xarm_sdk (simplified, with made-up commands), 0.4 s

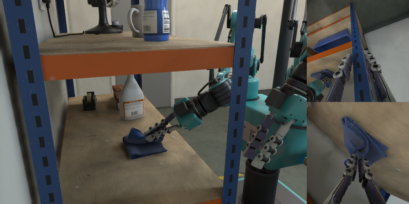R 649 227 851, 75 -34 -56, -2 84 -54, 4. L 471 494 895, 46 -8 -88, 17 98 0, 30. Camera 834 921 1192, -26 -92 -31, -96 27 -2
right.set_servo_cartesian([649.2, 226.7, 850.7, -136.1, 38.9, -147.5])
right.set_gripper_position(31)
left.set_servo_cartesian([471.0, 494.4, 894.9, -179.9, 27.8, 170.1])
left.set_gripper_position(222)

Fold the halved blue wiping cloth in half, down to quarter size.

right.set_servo_cartesian([650.9, 226.5, 850.8, -136.0, 38.8, -147.5])
right.set_gripper_position(149)
left.set_servo_cartesian([471.1, 494.3, 894.8, -179.8, 27.9, 170.1])
